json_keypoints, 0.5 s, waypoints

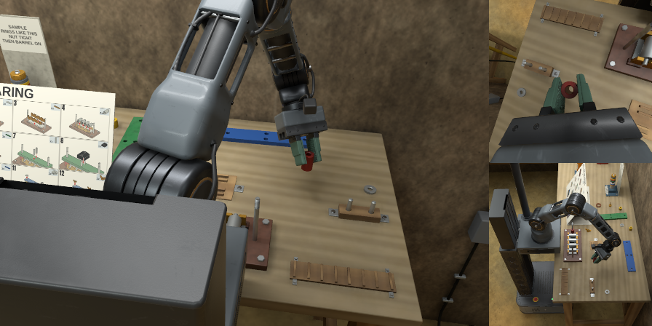R 406 -205 981, -60 -30 -74, -44 90 0, 23. Base. Camera -351 -148 1522, 80 8 -60, 13 -99 3
{"arm": {"points": [477.4, -169.7, 1069.9, 415.3, -224.9, 980.6, 396.1, -186.1, 980.5]}, "base": [0.0, 0.0, 0.000]}

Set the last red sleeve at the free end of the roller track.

{"arm": {"points": [403.3, -159.8, 1094.7, 321.5, -168.2, 1005.7, 325.2, -134.3, 1005.5]}}
